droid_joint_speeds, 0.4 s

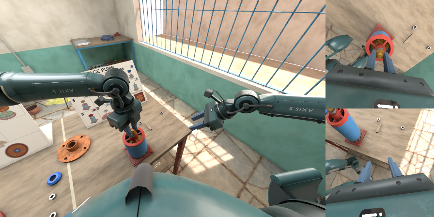R joints 109 76 -124 128 -84 37 -19, 397 -194 150, 29 56 -77, 89 -45 1, 46. L joints 98 30 -97 114 -85 85 138, 378 70 174, 0 0 -100, 81 -58 0, 22. Torso joints 396. Base. Camera 111 -12 529, 72 -11 -68, -15 -99 0

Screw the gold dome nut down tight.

[0.00, 0.00, 0.00, 0.00, 0.00, 0.00, 0.00, 0.58, -0.02, 0.00, 0.02, -0.01, -0.01, 0.02, -0.50, 0.89, 0.000, 0.000, 0.000, 0.000]
